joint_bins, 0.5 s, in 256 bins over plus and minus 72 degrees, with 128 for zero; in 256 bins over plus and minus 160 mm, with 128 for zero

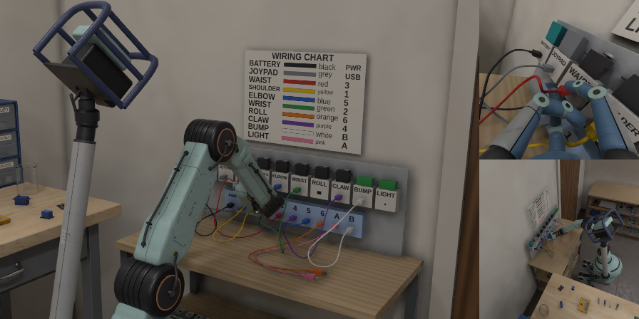R joints 4 17 105 116 68 -51, 625 168 166, 61 79 0, 79 -61 0, 21, tips 0 28 100, 12 12 147, -9 -5 145. Torso joints 48. Base. Camera -942 -800 652, 83 51 -22, 53 -85 1

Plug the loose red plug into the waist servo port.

128 125 134 129 129 125 39 128 128 129 123 116 127 126 129 126 128 128 128 128
